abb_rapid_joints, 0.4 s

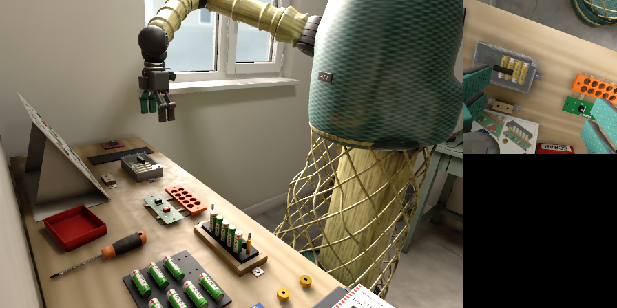R joints 115 45 53 112 -79 -67 43, 688 -204 223, -1 1 -100, -27 96 2, 112. Torso joints 748. Base. Camera 872 729 484, -41 -83 -38, -91 42 6
MoveAbsJ [114.8,45.0,53.2,111.8,-78.8,-66.5,43.1], vmax, fine, tool0;
g_MoveTo 112.0;
Set_torso [747.7];
Set_base [0.0,0.0,0.0];

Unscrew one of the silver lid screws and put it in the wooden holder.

MoveAbsJ [112.4,48.1,54.7,112.1,-83.0,-67.6,44.0], vmax, fine, tool0;
